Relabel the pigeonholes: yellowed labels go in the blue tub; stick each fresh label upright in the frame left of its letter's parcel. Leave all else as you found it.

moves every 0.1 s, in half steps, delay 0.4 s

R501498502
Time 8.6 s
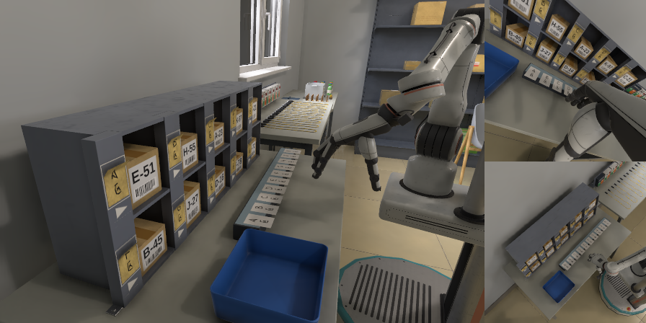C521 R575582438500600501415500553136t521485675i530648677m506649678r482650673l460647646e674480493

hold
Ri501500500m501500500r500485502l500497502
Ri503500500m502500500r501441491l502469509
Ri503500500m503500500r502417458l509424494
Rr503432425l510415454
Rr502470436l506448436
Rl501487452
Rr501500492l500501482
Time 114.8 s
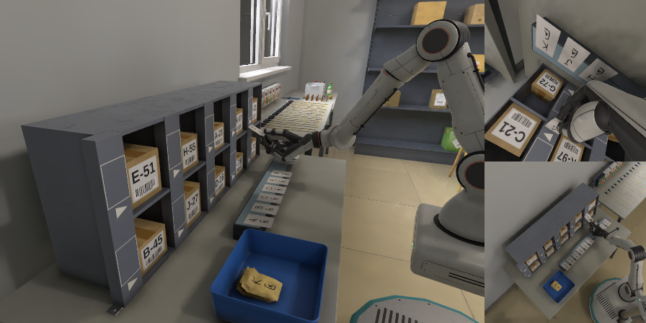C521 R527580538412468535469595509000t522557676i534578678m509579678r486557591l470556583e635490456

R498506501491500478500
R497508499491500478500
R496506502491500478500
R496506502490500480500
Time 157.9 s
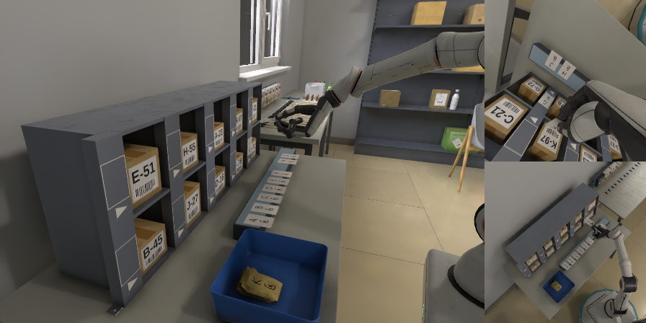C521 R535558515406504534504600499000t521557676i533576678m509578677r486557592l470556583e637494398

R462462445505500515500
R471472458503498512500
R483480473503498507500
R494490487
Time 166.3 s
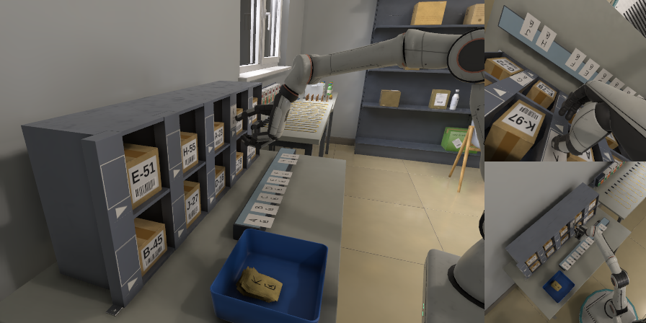C521 R503564499411532532528595485045t520526678i534593678m509593678r486557594l470556585e621499406

R490498485t499503499
R496504464
R491502478
R487492502
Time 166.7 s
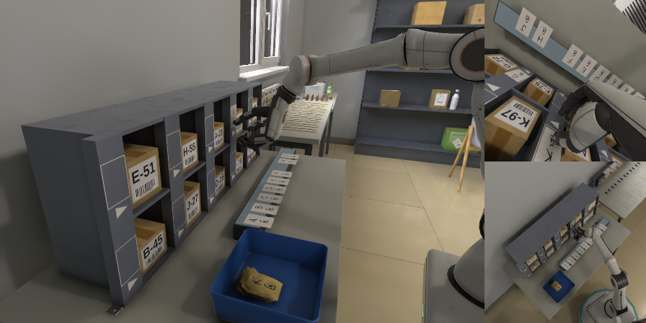C521 R501565495411533532529594484033t522538677i534593678m509593678r486557594l470556585e621499405

R500472504
R513454498t501497501
R503464501t501496501
R490492507t500499500
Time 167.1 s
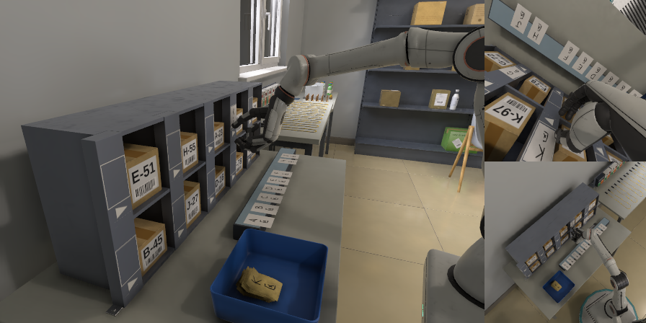C521 R499565491411533532530594484030t521541676i534593678m509593678r486557594l470556585e621499403

R504506513
R526504521t500498501
R532500534
R522496541
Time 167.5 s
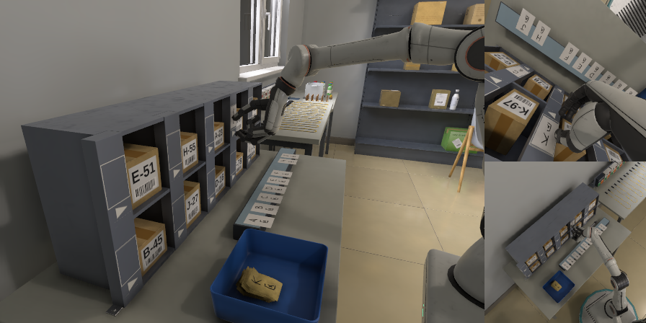C521 R499559492412534532530594484031t521541676i534593678m509593678r486557594l470556585e621498403

R499498529
R481496511
R496472497
R512454492t500497501
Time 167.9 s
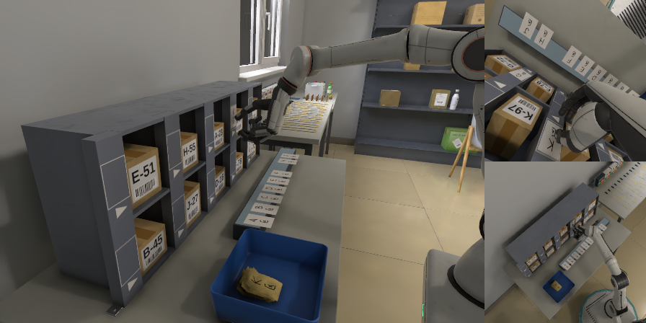C521 R503559497411534532530594484032t521540677i534593678m509593678r486557594l470556585e621499406

R504464498t500497500
R486490502t500499500
R490506483
R500502462t500498501
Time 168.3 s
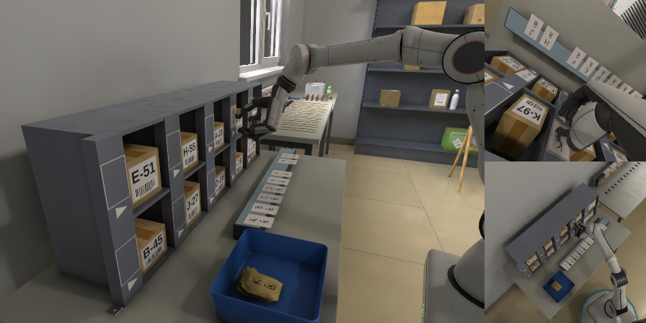C521 R502556500411533532530594484031t521541676i534593678m509593678r486557594l470556585e621499406

R492498475
R485496496
R493500486
R501502464
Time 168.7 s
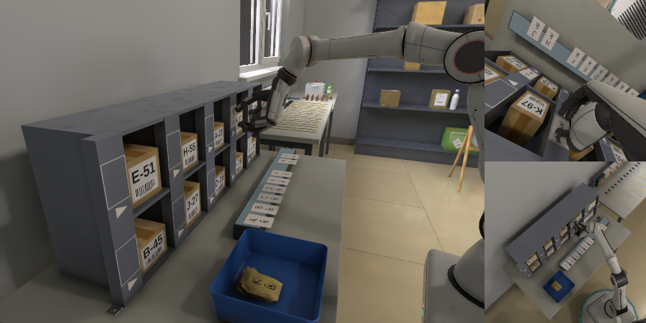C521 R502553497411534532530594484031t521540676i534593678m509593678r486557594l470556585e621499404

R492500475
R487496500
R504498503
R523494493t501501500i500497500m500498500
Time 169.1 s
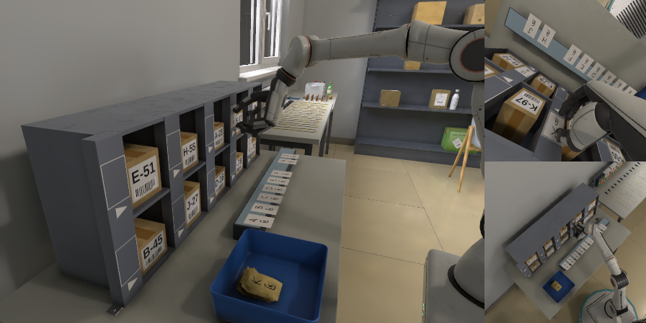C521 R500553493411533532530594484031t521541677i534593678m509593678r486557594l470556585e622498402

R537486489t501504500i500495500m500495500
R543486488i500495500
R552506493499500498500t500504500i500495500m500495500
R560530500500500496500t500503500m500496500
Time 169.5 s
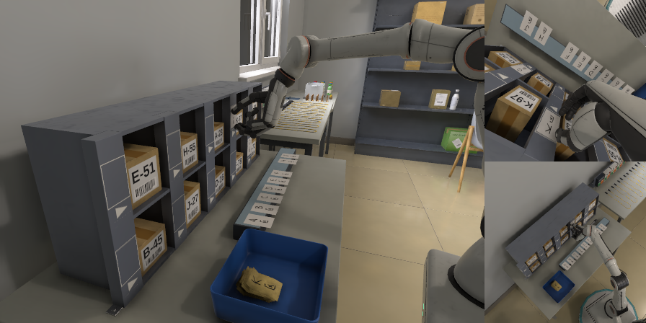C521 R500553491411533532530594484031t521541677i534593678m509593678r486557594l470556585e623497401

R568550507499498494500t499500500i500499500m500499500r500500499l500500499
R573562509498498492500t500501500i500499500m500499500r500499500l501500500
R576566510498498492500t500501500
R577566507498498492500t500501500r500500499l500500499
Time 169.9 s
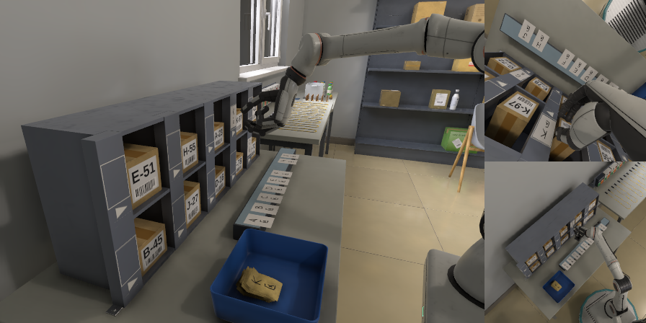C521 R510553490412534532531594484020t522546676i534586678m509587678r486557594l470556585e630495397

R577566507500498491500i500499500r500501500l499500500
R575566508500498491500t500501500i499500500l500500501
R576566510497500490500i500501500r500500501l501500501
R576566510497500490500i500501500
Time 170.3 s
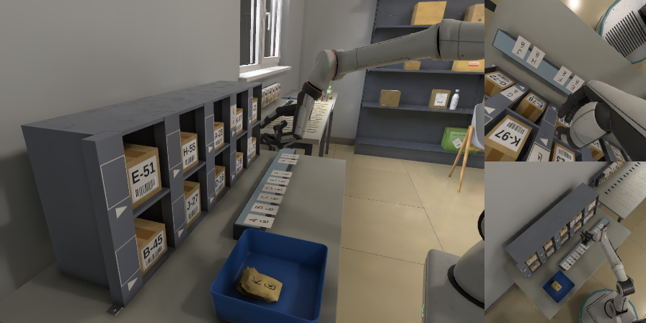C521 R526567492413539530535592484017t521547676i534585678m509585678r486557594l470556585e635494395

R568560507500498491500
R558552505501498493500
R542536504499500494500i500499500
R526522503
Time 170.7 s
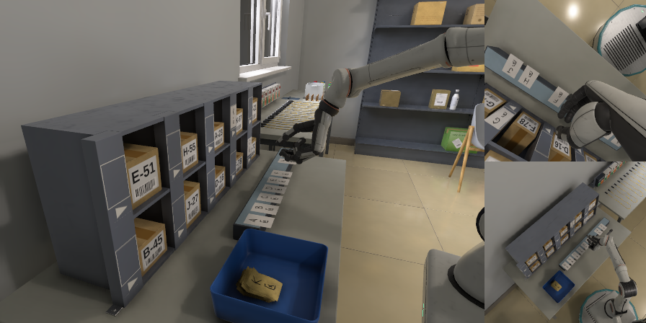C521 R543582494415544528541590484016t521548676i533585678m509585678r486557594l470556585e637493394

R513510500
R506506499
hold
hold
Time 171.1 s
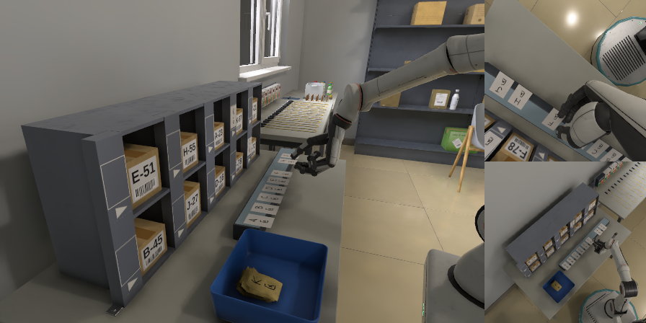C521 R554593496416547527544588485016t521548676i534585678m509585678r486557594l470556585e638493395

hold
hold
hold
hold
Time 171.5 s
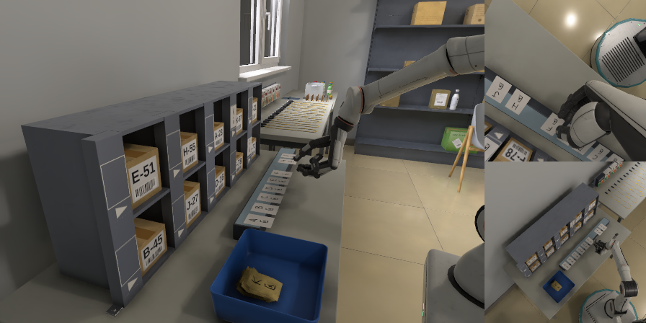C521 R555594496416548527545588485016t521548676i533585678m509585678r486557594l470556585e638493395

hold
R502516499
R500534500501500497500
R498544501
R495544503
R489536505
R481522507t500502500i500497500m500498500
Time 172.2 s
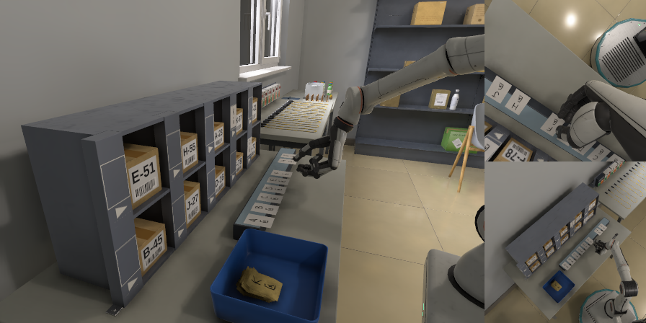C521 R555597496417548527546588485016t521548676i533585678m509585678r486557594l470556585e637494397

R477510507t500504500i500495500m500495500
R478504506t500504500i500494500
R488500503t500504500i500494500m500495500
Rt500504500i500494500m500495500
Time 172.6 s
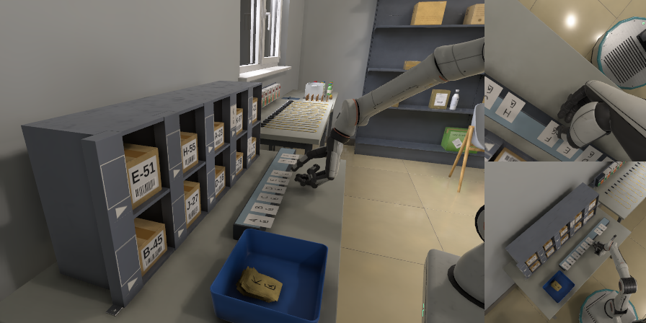C521 R553606497417548527546588485015t521548676i534585678m509585678r486557594l470556585e634495401

Rt500504500i500495500m500495500
R502498499t500504500m500495500
R502496499t500500499m500500499l500500499
R502494499t500500499r500500499
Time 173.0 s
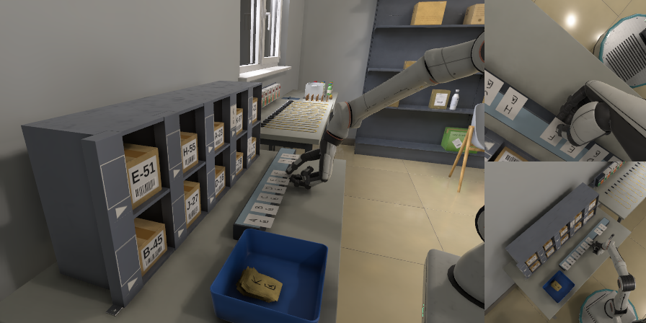C521 R549607498417549528546587485004t522553676i534577678m509579678r486557594l470556585e632496403

R500492500r500500498l500500498
R496488502t500501500i500499499
R494482501m500499501
R494478501
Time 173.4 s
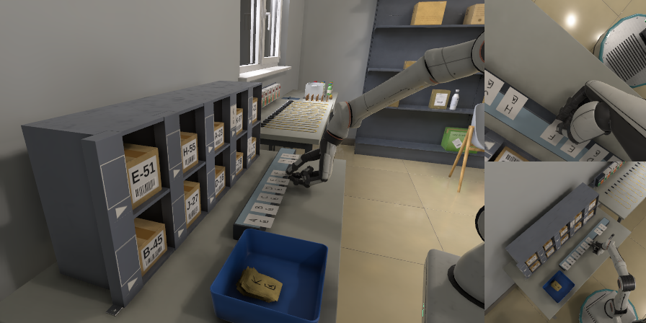C521 R549606498417549528546587485000t522554676i534574679m509576677r486557594l470556585e633496403

R496474500r499500499
R497468499t500501500
R494458501
R490452498
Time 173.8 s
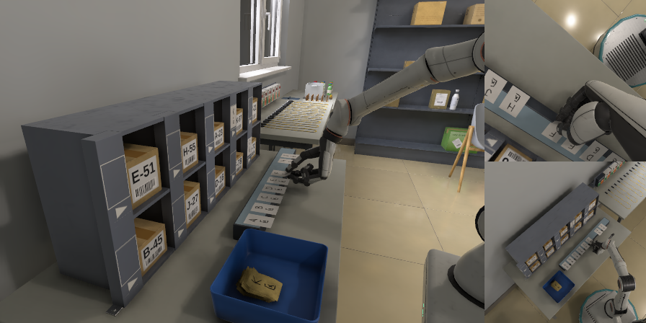C521 R548604498417549528546587485000t522554676i534574678m509576678r486557592l470556583e633496402

R477456493504500509500
R463460491508500521500
R456468488509500529500
R455472486512500534500
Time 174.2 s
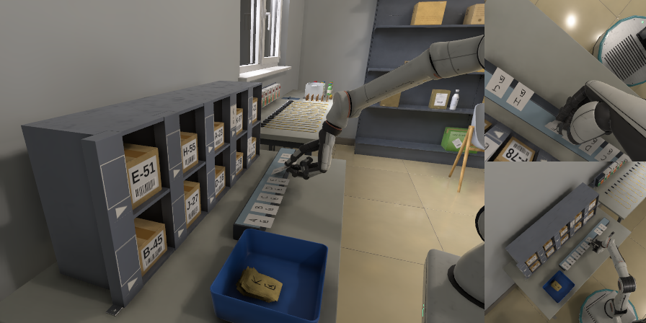C521 R547596498417549528546587485000t522555676i534574678m509576678r486557591l470556583e634495400

R459476484515500535500
R460476486514502533500
R463478489512502530500
R466480490510500531500
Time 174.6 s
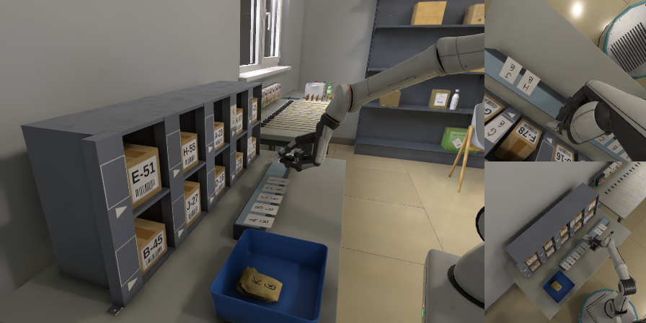C521 R538587496411533530532594489000t522555676i534574678m509576678r486557591l470556583e636494396

R466482490509500529500
R469484491510502526500
R471486490509502524500
R474488492508500521500
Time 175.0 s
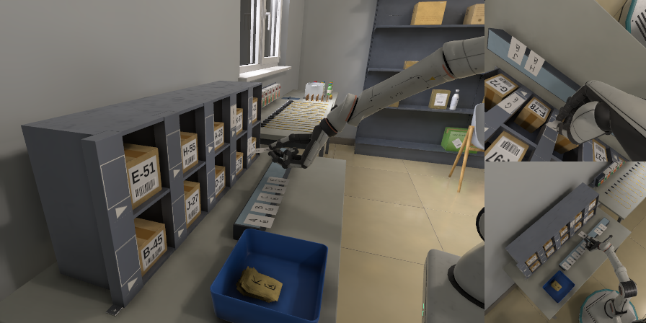C521 R528581494406508533508600498000t522555676i534574678m509576678r486557591l470556583e637493394

R480490494508500516500
R488494497505500511500
R495496498501500506500
hold
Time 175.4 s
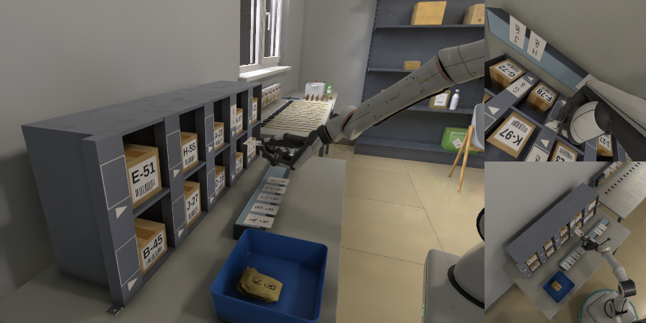C521 R521576492407487534488599504000t522555676i534574678m509576678r486557591l470556583e635494395

R501498497501500502500
hold
hold
hold
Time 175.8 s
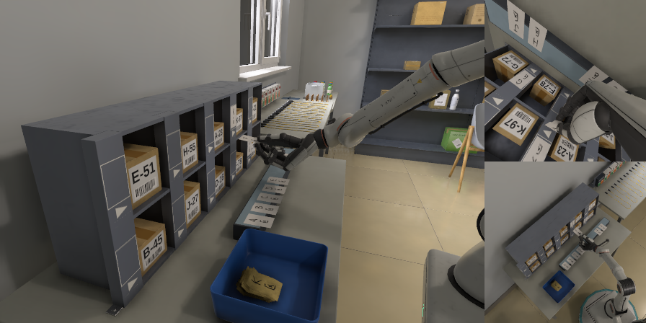C521 R518574491408480534481598507000t522555676i534574678m509576678r486557591l470556583e634494396

R484514503500498513500
R469530508501498526500
R472540511501500520500
R486536507
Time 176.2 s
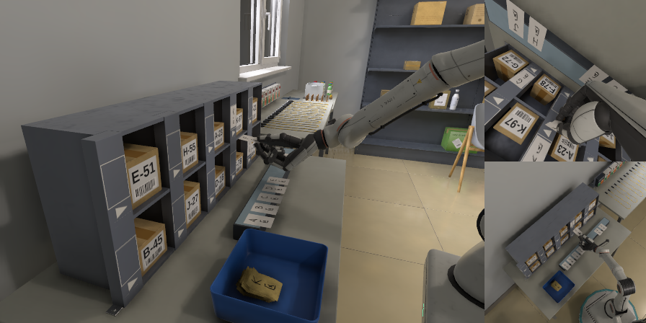C521 R518574491408479533481598507000t522555676i534574678m509576678r486557591l470556583e634494396

R492528502497500493500
R494518501494500483500
R496508500492500479500
R496510502491500478500
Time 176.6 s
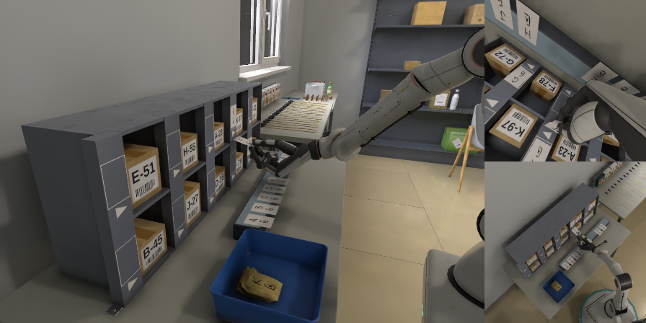C521 R513580493411468533468595507000t522555676i534574678m509576678r486557591l470556583e626498406

R495510503491500476500
R492508502491500476500
R490504503491502476500
R491504504491502478500
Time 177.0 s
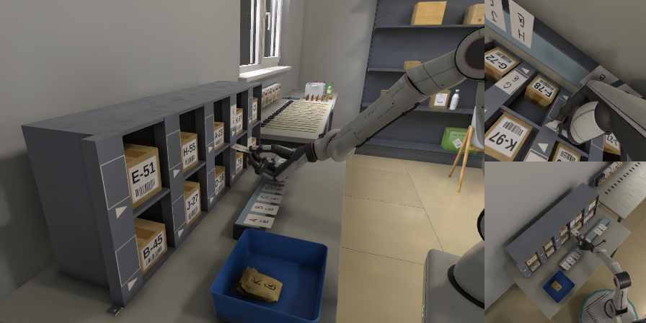C521 R511585493408480534480598503000t522555676i534574678m509576678r486557591l470556583e626498405

R491502504490500480500
R491504504491500482500
R488504503492500479500
R487506504491500478500
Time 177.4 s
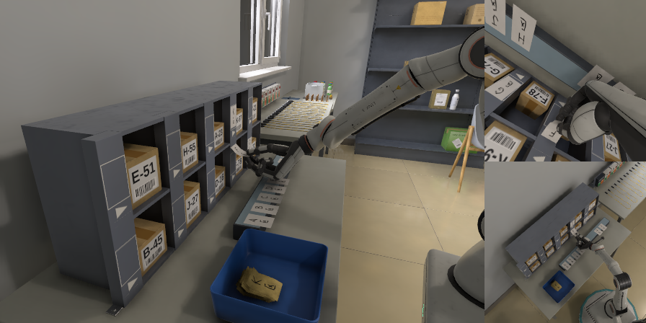C521 R509588494406500535499600497000t522555676i534574678m509576678r486557591l470556583e625497403

R483512506490500478500
R478518509489500477500
R478520509490500474500
R482516509491502476500
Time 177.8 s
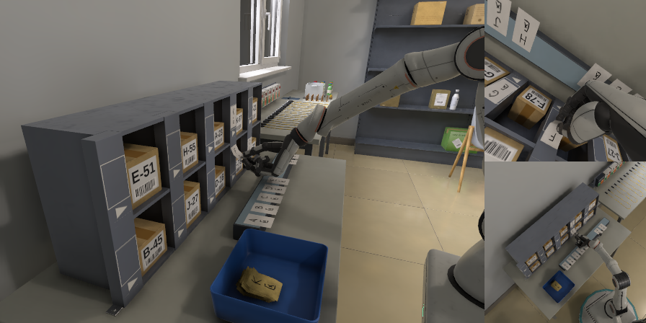C521 R507590494407517534515599491000t522555676i534574678m509576678r486557591l470556583e622499405

R489512505495502485500
R495508503
R498504501
hold
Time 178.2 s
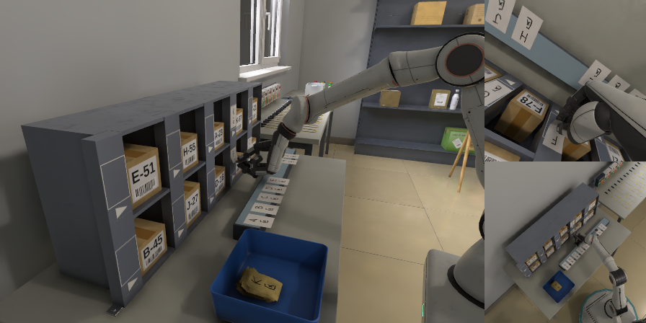C521 R502595496412536532533593483000t522554677i534574678m509576678r486557591l470556583e615503410

hold
hold
R504496498
R504490498
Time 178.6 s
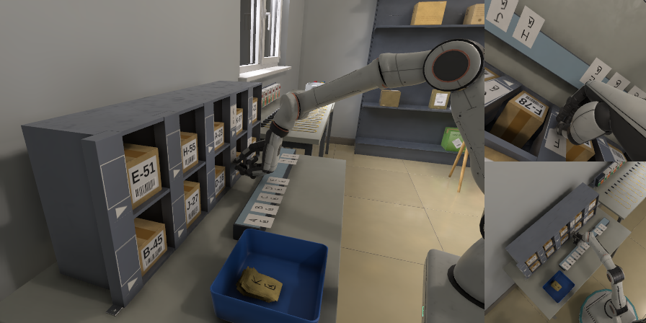C521 R501597497415541532537591482001t521553677i534574678m509576678r486557591l470556583e613504411

R504486498
R504486498
R504488498
R505490497499500498500
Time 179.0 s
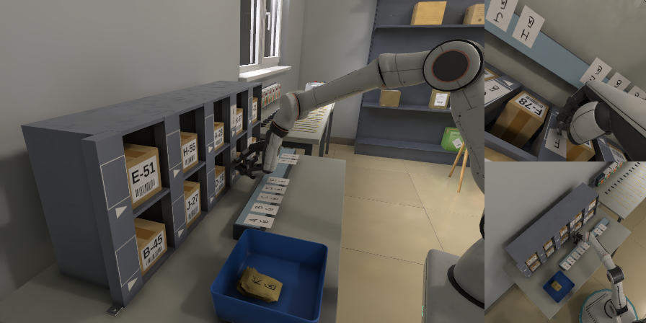C521 R501596497414541532537591482001t521553677i534574678m509576678r486557591l470556583e613504411

R509492496498500496500
R509494496497500493500
R509496496495500489500
R507496497496500487500
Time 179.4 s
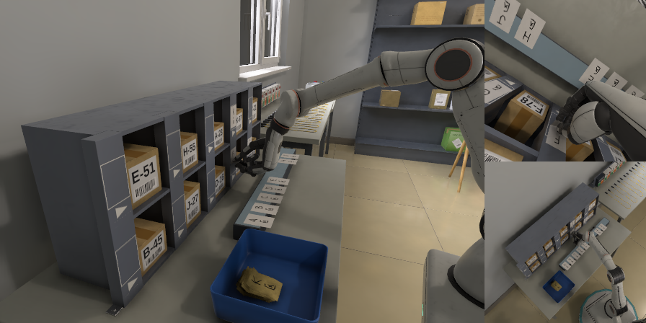C521 R501594497415541532537591482000t521555677i534573678m509576678r486557591l470556583e614503411

R505498497
R502498499498500496500
hold
hold
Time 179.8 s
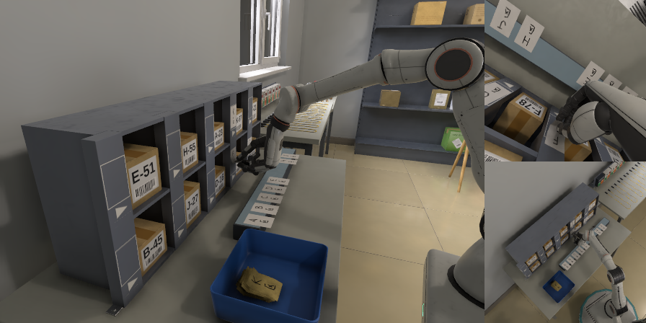C521 R504593496418547531543588479000t521555677i534573678m509576678r486557591l470556583e613504411

hold
R507498497503500505500
R513498494504500509500
R516496492505500511500
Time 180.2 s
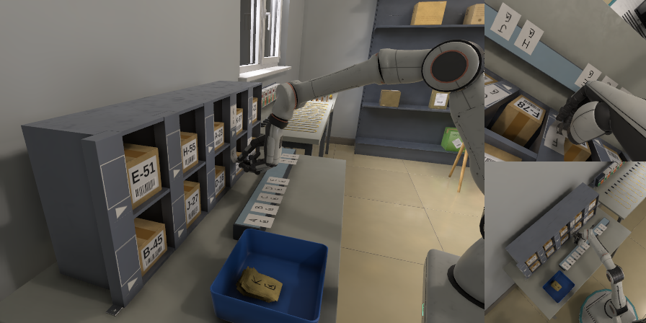C521 R504593496419550530546586478000t521555677i534574678m509576678r486557591l470556583e612505411

R514496493503500510500
R513496494502500508500
R512496497
R508496498501500502500
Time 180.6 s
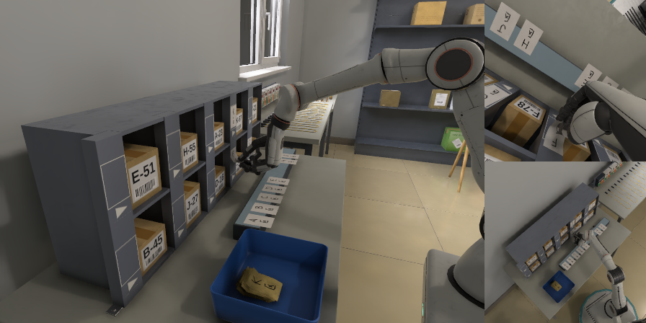C521 R505593495417546531542589480000t521554677i534574678m509576678r486557591l470556583e616502409

hold
hold
hold
hold
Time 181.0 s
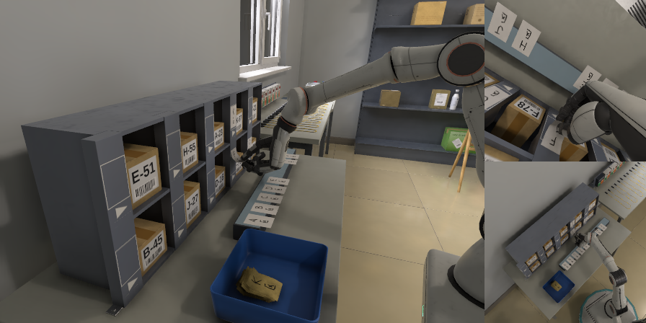C521 R507592495415541532537591481000t521555677i534574678m509576678r486557591l470556583e618501408

R498502501498500492500
R496508502494498483500
R495512503491500478500
R493510503491500476500
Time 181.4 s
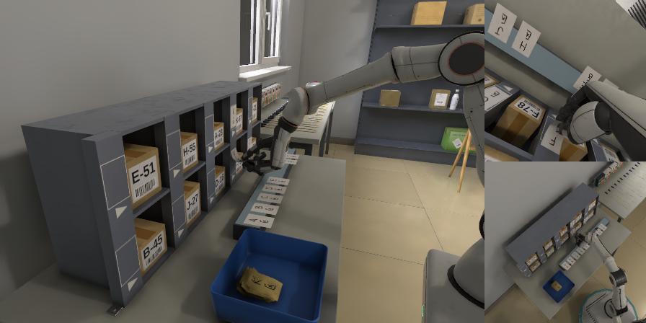C521 R507592495415541532537591482000t521555677i534574678m509576678r486557591l470556583e618501408

R490510503491500478500
R490510503493500486500
R489506505499502498500
R489502505505502511500
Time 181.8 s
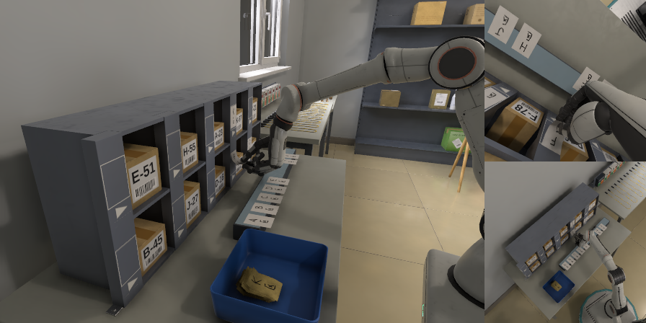C521 R507595495421554529549584478000t521555677i534574678m509576678r486557591l470556583e612505412

R491500504507500519500
R495500503508500521500
R495500503510500520500
R496502502510500520500
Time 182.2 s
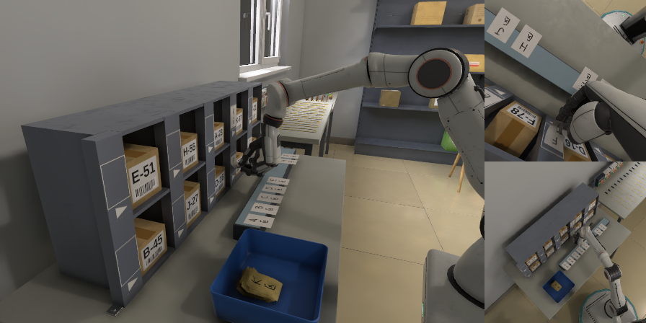C521 R504597496425560528555580475000t521555677i534573678m509576678r486557591l470556583e608508414

R499500503505500515500
R501498502502500508500
R501496502502500504500
hold
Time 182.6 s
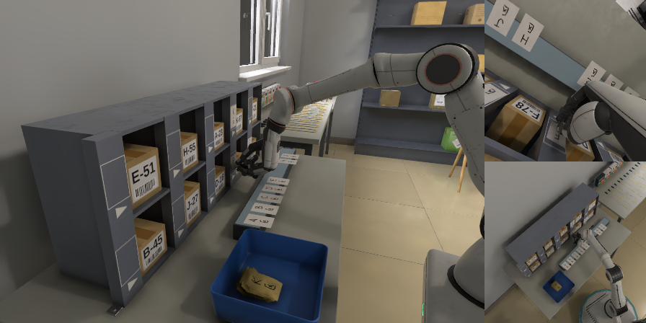C521 R502597497417547531542588480000t521555677i534574678m509576678r486557591l470556583e612505412

hold
R504494503
R504490505
R505488506
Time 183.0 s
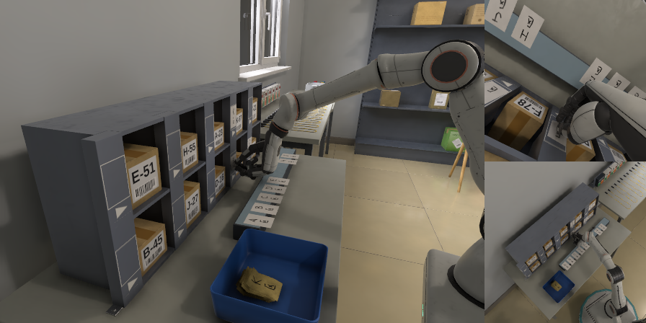C521 R501597497415541532537591482000t521554677i534574678m509576678r486557591l470556583e613504412

R504490503
R503492501
R503496501
R502502499
